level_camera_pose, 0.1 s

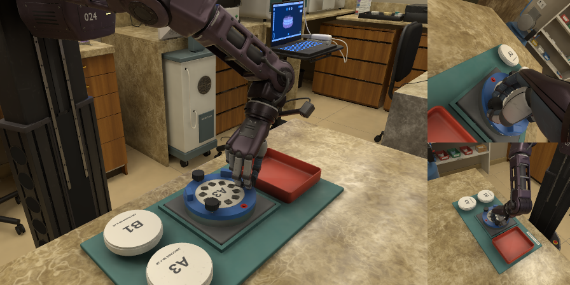R 70 360 554, 1 100 1, -58 1 -81, 20, tips 12 22 104, 20 55 105, 5 55 105, -8 34 55, -18 33 50. Base. Camera 427, 0 45 89, 100 0 0
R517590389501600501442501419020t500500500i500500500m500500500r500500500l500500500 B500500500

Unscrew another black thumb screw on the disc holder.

R517590389501600501442501419002t507545472i497478490m499478487r500500498l501500498
